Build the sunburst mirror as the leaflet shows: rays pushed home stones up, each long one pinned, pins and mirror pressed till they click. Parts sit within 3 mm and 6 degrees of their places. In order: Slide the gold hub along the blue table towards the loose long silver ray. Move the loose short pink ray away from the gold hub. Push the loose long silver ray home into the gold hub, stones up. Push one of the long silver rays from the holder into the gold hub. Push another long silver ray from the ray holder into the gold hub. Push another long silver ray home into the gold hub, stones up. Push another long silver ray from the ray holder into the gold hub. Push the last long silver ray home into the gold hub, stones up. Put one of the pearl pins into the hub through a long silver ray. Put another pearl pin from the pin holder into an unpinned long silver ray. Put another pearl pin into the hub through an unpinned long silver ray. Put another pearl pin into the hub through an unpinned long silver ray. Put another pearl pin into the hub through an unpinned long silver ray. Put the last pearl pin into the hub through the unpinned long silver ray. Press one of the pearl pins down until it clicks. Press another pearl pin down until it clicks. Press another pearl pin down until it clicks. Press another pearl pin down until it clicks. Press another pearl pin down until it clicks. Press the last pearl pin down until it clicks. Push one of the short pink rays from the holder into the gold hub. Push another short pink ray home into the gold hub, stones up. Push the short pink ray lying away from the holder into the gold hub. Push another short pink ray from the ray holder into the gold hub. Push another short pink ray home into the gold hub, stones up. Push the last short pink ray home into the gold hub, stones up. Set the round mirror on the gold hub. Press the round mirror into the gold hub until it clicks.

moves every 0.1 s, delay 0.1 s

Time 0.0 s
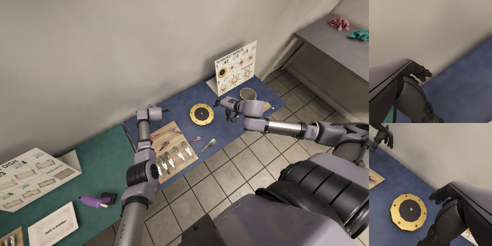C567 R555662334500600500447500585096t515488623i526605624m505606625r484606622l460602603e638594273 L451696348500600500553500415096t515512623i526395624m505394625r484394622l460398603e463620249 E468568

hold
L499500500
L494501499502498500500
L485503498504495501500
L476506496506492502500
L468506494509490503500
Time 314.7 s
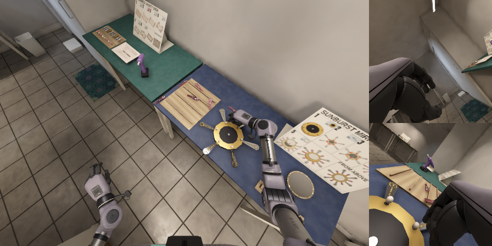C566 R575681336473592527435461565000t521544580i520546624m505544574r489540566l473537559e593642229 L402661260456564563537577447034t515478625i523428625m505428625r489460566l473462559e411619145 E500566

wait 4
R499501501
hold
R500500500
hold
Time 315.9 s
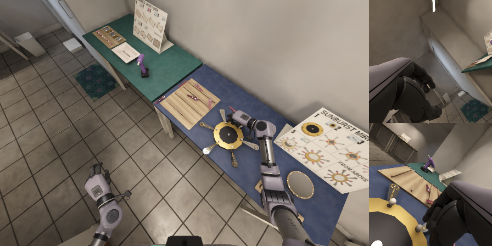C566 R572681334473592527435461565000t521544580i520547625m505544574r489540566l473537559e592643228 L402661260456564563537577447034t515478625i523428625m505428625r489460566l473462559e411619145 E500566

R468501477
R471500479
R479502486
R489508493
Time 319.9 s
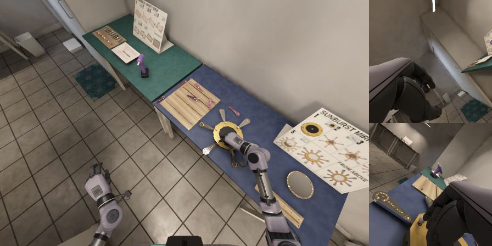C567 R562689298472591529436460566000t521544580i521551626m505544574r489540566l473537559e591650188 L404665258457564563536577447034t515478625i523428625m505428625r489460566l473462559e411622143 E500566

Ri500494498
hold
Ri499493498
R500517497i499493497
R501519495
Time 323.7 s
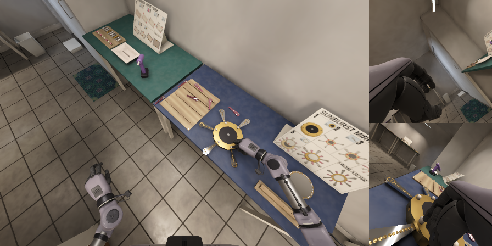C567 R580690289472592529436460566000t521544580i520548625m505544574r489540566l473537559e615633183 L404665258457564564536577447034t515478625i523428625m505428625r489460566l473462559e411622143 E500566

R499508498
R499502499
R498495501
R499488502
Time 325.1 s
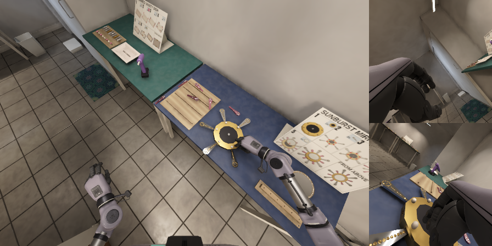C566 R580681296472592527435461565000t521544580i520545624m505544574r489540566l473537559e619626190 L402661260456564563537577447034t515478625i523428625m505428625r489460566l473462559e411619145 E500566

R535501525
R531501522
R521503515
R511508507
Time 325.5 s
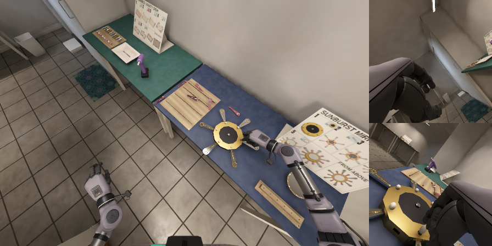C566 R593682305472592527435461565000t521544580i520545624m505544574r489540566l473537559e622624199 L402661260456564563537577447034t515478625i523428625m505428625r489460566l473462559e411619145 E500566

R504512502
R500512498
R499511497
R499514495
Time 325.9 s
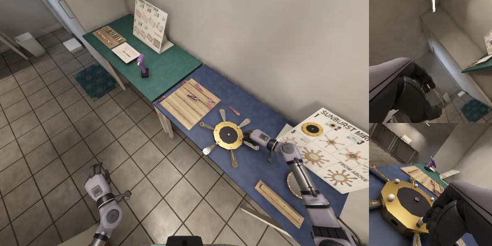C566 R595685307472592528435461565000t521544580i520545624m505544574r489540566l473537559e620627202 L402661260456564563537577448034t515478625i523428625m505428625r489460566l473462559e411619145 E500566

R499516494
hold
R498512496
Ri500501500
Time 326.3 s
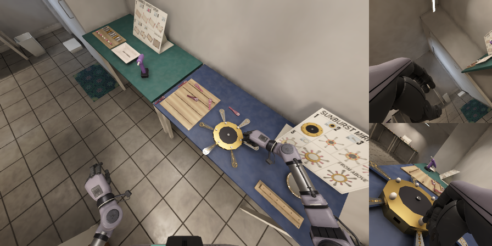C566 R595686306472592528435460565000t521544580i520545624m505544574r489540566l473537559e619627202 L402661260456564563537577448034t515478625i523428625m505428625r489460566l473462559e411619145 E500566

hold
R499511496
R499506497
R499500499
R499493501i500501500
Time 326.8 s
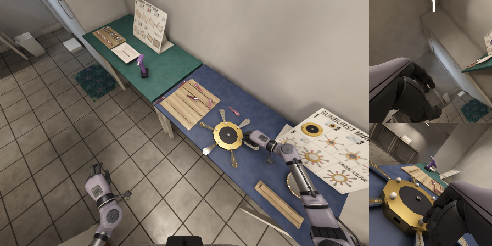C566 R595686306472592528435461565000t521544580i520546624m505544574r489540566l473537559e619627202 L402661260456564563537577448034t515478625i523428625m505428625r489460566l473462559e411619145 E500566

R500486502
R501486502i500501500
R500491500
R499496499
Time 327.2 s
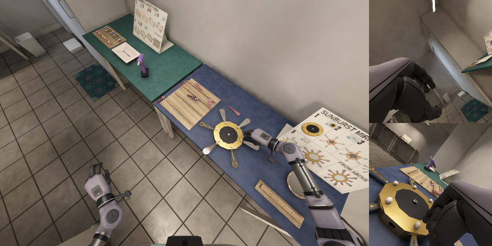C566 R595682307473592527435461565000t521544580i520545624m505544574r489540566l473537559e622625202 L402661260456564563537577447034t515478625i523428625m505428625r489460566l473462559e411619145 E500566

R500499500i500501500
hold
hold
R499501507
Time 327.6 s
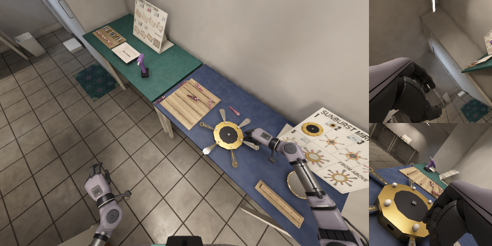C566 R595681307473592527435461565000t521544580i520545623m505544574r489540566l473537559e623624202 L402661260456564563537577447034t515478625i523428625m505428625r489460566l473462559e411619145 E500566

R499501516
R498502529
R497502538
R496502538
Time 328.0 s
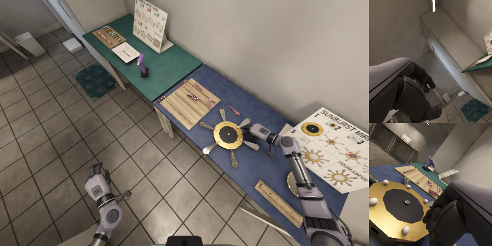C566 R594681316472592527435461565000t521544580i520545623m505544574r489540566l473537559e617629208 L402661260456564563537577447034t515478625i523428625m505428625r489460566l473462559e411619145 E500566

R497503531
R498506519
R499510507
R500511500
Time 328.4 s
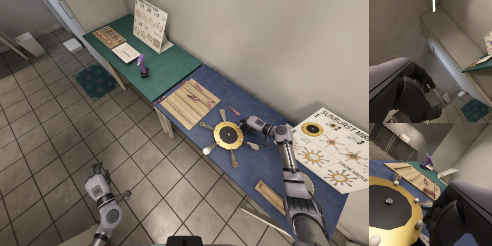C566 R593683327472592527435461565000t521544580i520545623m505544574r489540566l473537559e608635222 L402661260456564563537577448034t515478625i523428625m505428625r489460566l473462559e411619145 E500566

R500509498
R500510497
R499514495
R499515495
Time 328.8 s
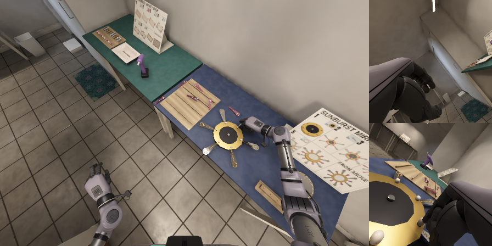C566 R593686327472592528435461565000t521544580i520545624m505544574r489540566l473537559e606636222 L402661260456564563537577448034t515478625i523428625m505428625r489460566l473462559e411619145 E500566

R499515495
R499516494
hold
Ri500501500
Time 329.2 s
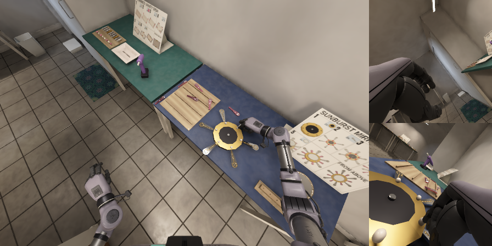C567 R595690321472592529436460566000t521544580i520545624m505544574r489540566l473537559e607640216 L404665258457564564536577447034t515478625i523428625m505428625r489460566l473462559e411622143 E500566

hold
R499514495
R499509497i500501500
R500503499i500501500
R500495500i500502500
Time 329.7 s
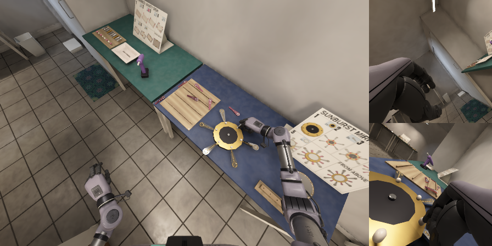C566 R593686327472592528435461565000t521544580i520546624m505544574r489540566l473537559e606636222 L402661260456564563537577448034t515478625i523428625m505428625r489460566l473462559e411619145 E500566

R500488502
R501486502i500501500
R501490501
R500495500
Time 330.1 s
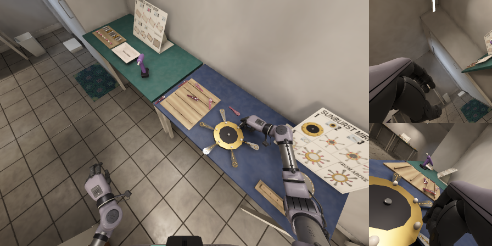C566 R593682327473592527435461565000t521544580i520545624m505544574r489540566l473537559e608635222 L402661260456564563537577447034t515478625i523428625m505428625r489460566l473462559e411619145 E500566

Ri500501500
hold
hold
R503500508501506501500i500501500
R507499519503512502500
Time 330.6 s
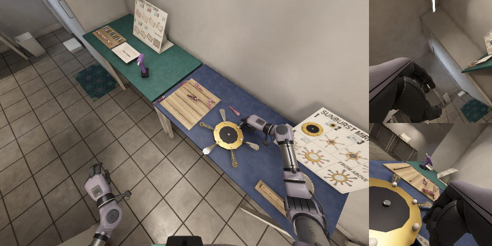C566 R593681327473592527435461565000t521544580i520545623m505544574r489540566l473537559e608635222 L402661260456564563537577447034t515478625i523428625m505428625r489460566l473462559e411619145 E500566

R512498532505520503500
R516498542506527504500
R513498537506524504500
R508498524505516502500
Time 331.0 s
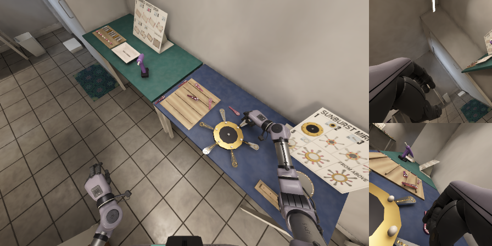C566 R599680341478589540458454578000t521544580i520544623m505544574r489540566l473537559e603637226 L402661260456564563537577447034t515478625i523428625m505428625r489460566l473462559e411619145 E500566

R504500511503508500500
R501500503501503499500
hold
hold
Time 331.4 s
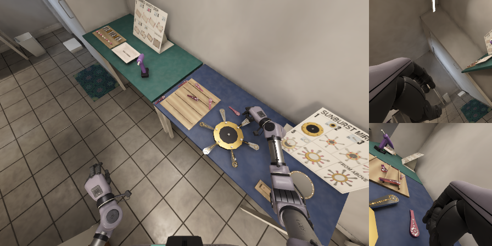C566 R601680348483587547470450582000t521544580i520544623m505544574r489540566l473537559e599639228 L402661260456564563537577447034t515478625i523428625m505428625r489460566l473462559e411619145 E500566

B501500501
B507502505
R500500501 B518506512
B531510520
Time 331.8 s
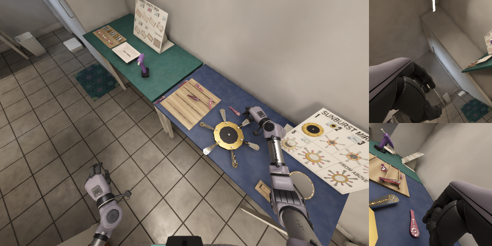C566 R600680348483587546470451582000t521544580i520544623m505544574r489540566l473537559e599639229 L402661260456564562537577447034t515478625i523428625m505428625r489460566l473462559e411619145 E500566

B542513527
B551516533
B556519537
B559520539
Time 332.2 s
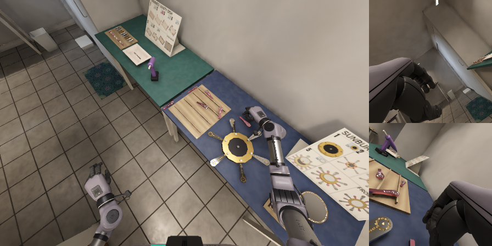C566 R594679350482587546469450581000t521544580i520544623m505544574r489540566l473537559e594639231 L397661260455564562538577448034t515478625i523428625m505428625r489460566l473462559e407618145 E500566

B557519538
B552517535
B546515531
B537512525
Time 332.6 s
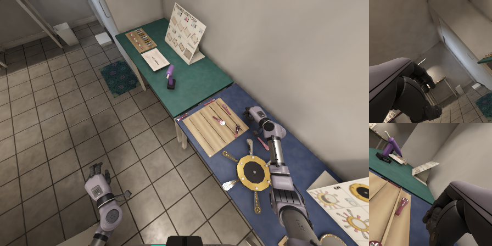C566 R597678350482587546469450581000t521544580i520544623m505544574r489540566l473537559e597638231 L400659259455564562538577448034t515478625i523428625m505428625r489460566l473462559e411617144 E500566

B525508517
B510503507
hold
hold
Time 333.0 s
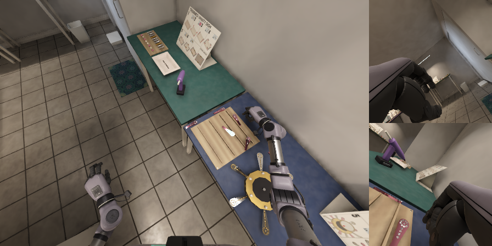C565 R600680349483587547471450582000t521544580i520544623m505544574r489540566l473537559e597640229 L400661262456564563536577447034t515478625i523428625m505428625r489460566l473462559e409619147 E500566

hold
hold
hold
hold
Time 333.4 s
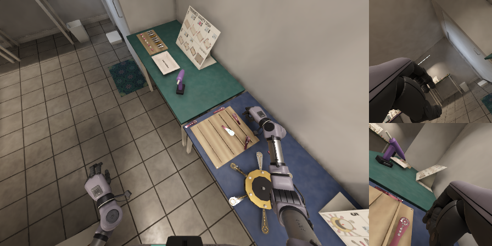C566 R600680348483587547471450582000t521544580i520544623m505544574r489540566l473537559e597640229 L400661262456564563536577447034t515478625i523428625m505428625r489460566l473462559e409619147 E500566

R495506499
R491513498
R487519496
R487521496500499500500
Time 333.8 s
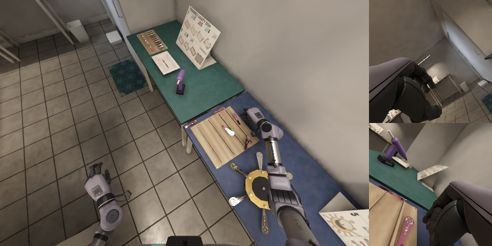C566 R597684348483587547471450582000t521544580i520544623m505544574r489540566l473537559e595641228 L400661262456564563536577447034t515478625i523428625m505428625r489460566l473462559e409619147 E500566

R491520498
R497516500
R500508500
hold
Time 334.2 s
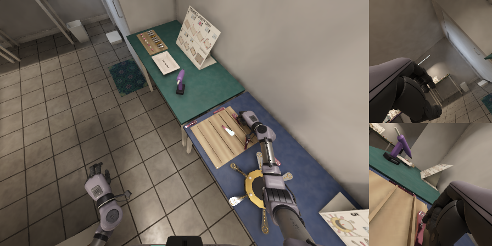C566 R594692347483587547470450581000t521544580i520544623m505544574r489540566l473537559e592642229 L400661262456564563536577447034t515478625i523428625m505428625r489460566l473462559e409619147 E500566

R500501500
hold
R500500500
R500501500
R500503500
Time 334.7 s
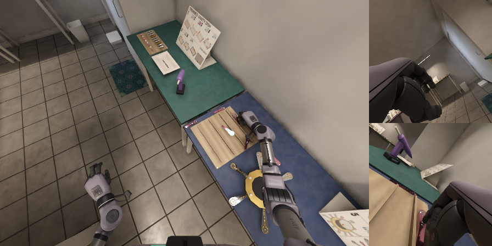C566 R594692347483587547470450581000t521544580i520544623m505544574r489540566l473537559e592642229 L400661262456564563536577447034t515478625i523428625m505428625r489460566l473462559e409619147 E500566

R500503500
R500504500
R500500500
R500499499500500500500
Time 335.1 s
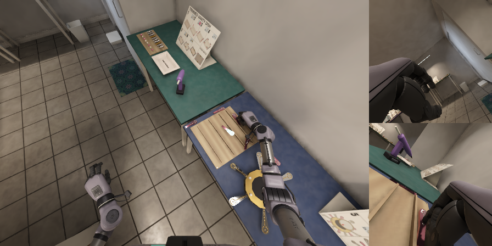C566 R594693347483587547470450581000t521544580i520544623m505544574r489540566l473537559e591642230 L400661262456564563536577447034t515478625i523428625m505428625r489460566l473462559e409619147 E500566

hold
hold
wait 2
R500501499i500502501
R500504499
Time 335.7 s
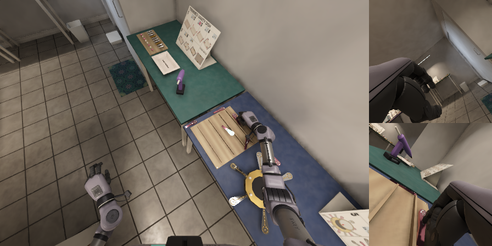C566 R594692347483587547470450581000t521544580i520544623m505544574r489540566l473537559e592642229 L400661262456564563536577447034t515478625i523428625m505428625r489460566l473462559e409619147 E500566

R501506500i500503501
R505506503i500503501
R509505504
R512504505i500502500
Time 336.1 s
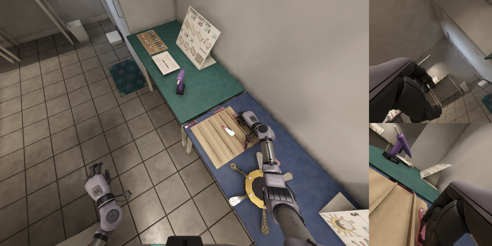C566 R596693348482586547470450581000t521544580i521548625m505544574r489540566l473537559e592642231 L400661262456564563536577447034t515478625i523428625m505428625r489460566l473462559e409619147 E500566

R513504506
R514505507
R514506507
R514508506
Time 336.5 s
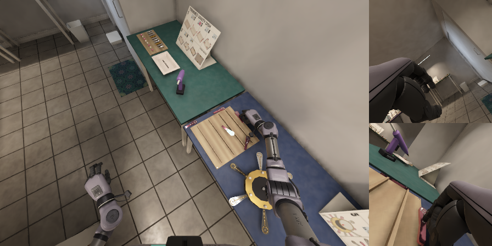C566 R601693351482586547470449581000t521544580i521548625m505544574r489540566l473537559e594639236 L400661262456564563536577447034t515478625i523428625m505428625r489460566l473462559e409619147 E500566

R512507506
R512504507
R514500509i500502501
R514500509
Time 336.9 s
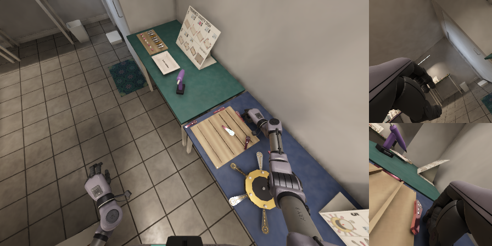C566 R607695354483587547470450581000t521544580i520547624m505544574r489540566l473537559e596634244 L400661262456564563536577447034t515478625i523428625m505428625r489460566l473462559e409619147 E500566

R514502508i500501500
R513504507
R509503505
R503502502500500500500
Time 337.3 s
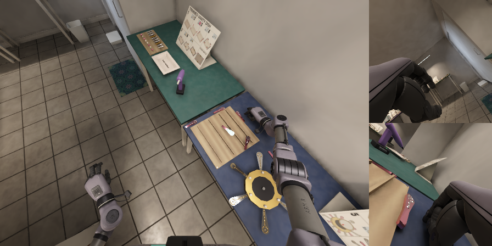C566 R613696357483586547470450581000t521544580i520546624m505544574r489540566l473537559e597624256 L400661262456564563536577447034t515478625i523428625m505428625r489460566l473462559e409619147 E500566

Ri500502501
hold
Ri500503501
R500500500
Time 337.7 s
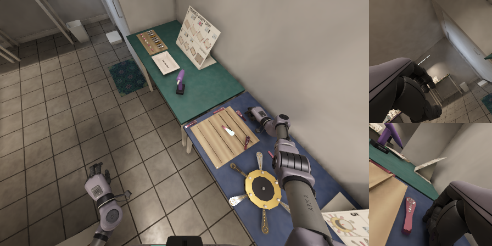C566 R613696358483586547470450581000t521544580i520547624m505544574r489540566l473537559e597619261 L400661262456564563536577447034t515478625i523428625m505428625r489460566l473462559e409619147 E500566

R500495500
R501489500
R504482500i500501500
R510475505
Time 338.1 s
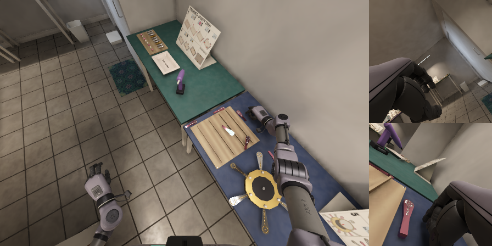C566 R614693357483587547470450581000t521544580i520547624m505544574r489540566l473537559e598625255 L400661262456564563536577447034t515478625i523428625m505428625r489460566l473462559e409619147 E500566

R512477506
R510483503i500502501
R505490501i500502501
hold
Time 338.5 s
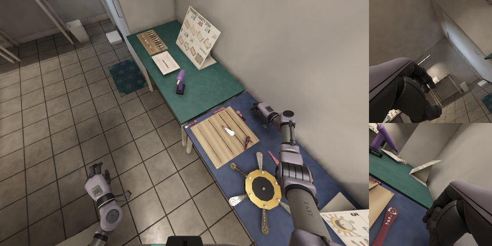C566 R618684359483587547470450581000t521544580i520546624m505544574r489540566l473537559e600625252 L400661262456564563536577447034t515478625i523428625m505428625r489460566l473462559e409619147 E500566

hold
hold
R494503495498501499500
R487505489497503499500
R476509481495504498500
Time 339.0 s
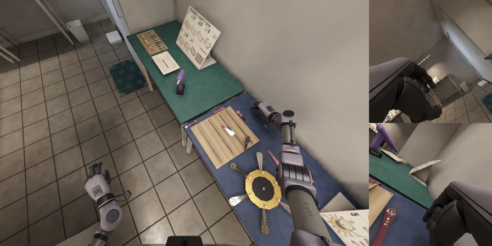C566 R618684359483587546470451582000t521544580i520547625m505544574r489540566l473537559e600627249 L400661262456564563536577447034t515478625i523428625m505428625r489460566l473462559e409619147 E500566

R471510478493505498500
R473510480494505498500
R481511485496503499500
R490513492498502499500
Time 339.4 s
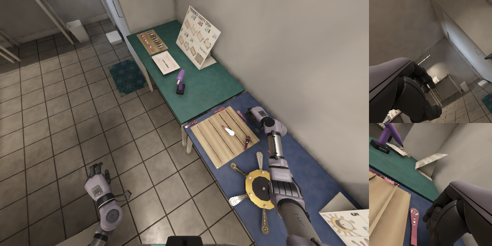C566 R607688350489591539475459588000t521544580i520547625m505544574r489540566l473537559e595638235 L400661262456564563536577447034t515478625i523428625m505428625r489460566l473462559e409619147 E500566

R497514498
R500510500
R500503500
hold
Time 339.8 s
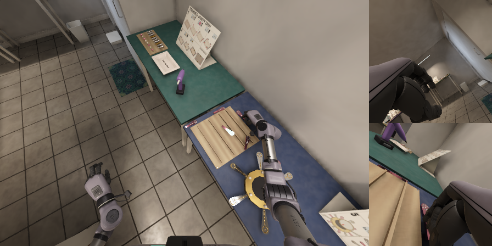C566 R604693348490592538476461589000t521544580i520547625m505544574r489540566l473537559e592641233 L400661262456564563536577447034t515478625i523428625m505428625r489460566l473462559e409619147 E500566

hold
hold
R500502500
R500504500499500501500
R500505500
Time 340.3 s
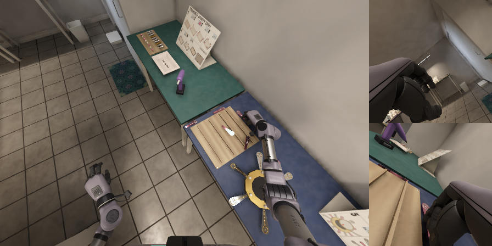C566 R604694347490592538476461589000t521544580i520547625m505544574r489540566l473537559e592641233 L400661262456564563536577447034t515478625i523428625m505428625r489460566l473462559e409619147 E500566

R500505501
hold
R500501500
hold
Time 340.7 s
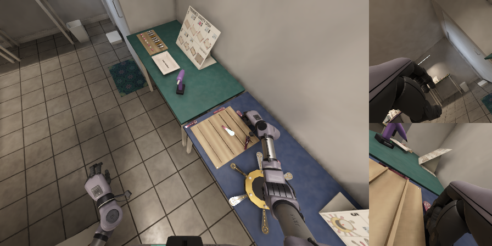C566 R604696348489592537476461589000t521544580i520547625m505544574r489540566l473537559e592640234 L400661262456564563536577447034t515478625i523428625m505428625r489460566l473462559e409619147 E500566

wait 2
R504500501501499500500
R509500503i500499500
R512500506
R511500508
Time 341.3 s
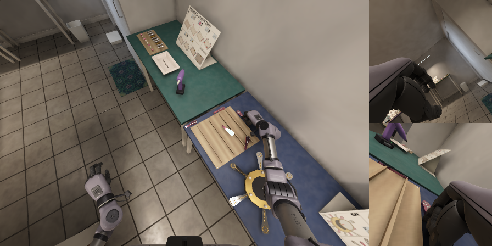C566 R606696348489592538476461589000t521544580i520547625m505544574r489540566l473537559e593639236 L400661262456564563536577447034t515478625i523428625m505428625r489460566l473462559e409619147 E500566

R511500508
R511500509
R509500510
R507500511
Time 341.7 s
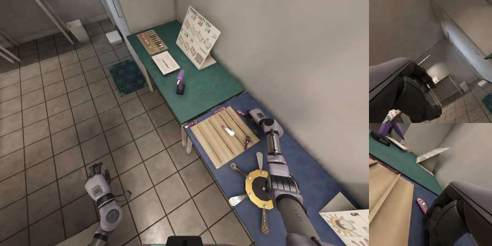C566 R611696352489592538476461589000t521544580i520546624m505544574r489540566l473537559e594635242 L400661262456564563536577447034t515478625i523428625m505428625r489460566l473462559e409619147 E500566

R505500511i500501500
R504500510
R502500506
R501500502
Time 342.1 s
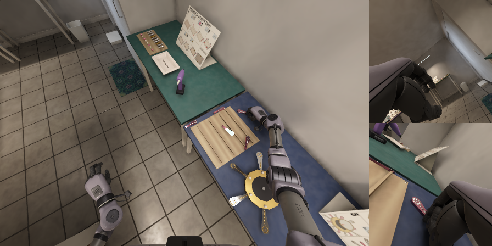C566 R613696356489592538476461589000t521544580i520547624m505544574r489540566l473537559e594631250 L400661262456564563536577447034t515478625i523428625m505428625r489460566l473462559e409619147 E500566

hold
Ri500503501
Ri500500501
Ri500499500
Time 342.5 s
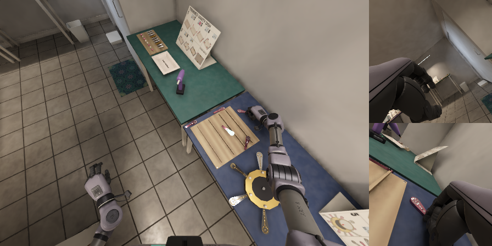C566 R614696357489592538476461589000t521544580i520548624m505544574r489540566l473537559e594630251 L400661262456564563536577447034t515478625i523428625m505428625r489460566l473462559e409619147 E500566

R500497499
R499493498
R502486498
R508478500
